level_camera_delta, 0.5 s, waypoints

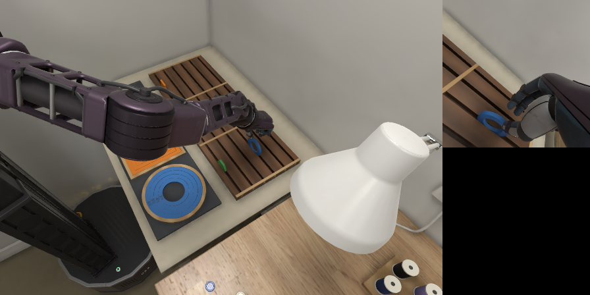R 97 607 480, 0 100 0, 85 0 53, 15, tips 13 25 104, 20 53 105, 5 53 106, -9 34 56, -18 33 50. Base. Camera 1567, -1 82 58, 100 1 0

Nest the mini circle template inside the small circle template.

R502527500500500500489t500505500i500495500m500494500r500500500l501500500
